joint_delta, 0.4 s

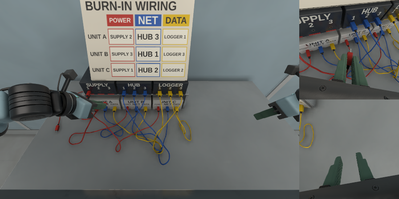R joints 120 87 -94 127 87 -77 21, 410 -384 199, 29 10 -95, 34 -94 1, 30. L joints 108 66 -95 135 54 -51 51, 466 184 181, 57 -40 -72, -53 -85 5, 11. Torso joints 453. Base. Head 0 48. Camera 165 0 546, 67 0 -74, 0 -100 0

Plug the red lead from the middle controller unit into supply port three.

R502501502501501499500500 L473360498451337285803489 T499
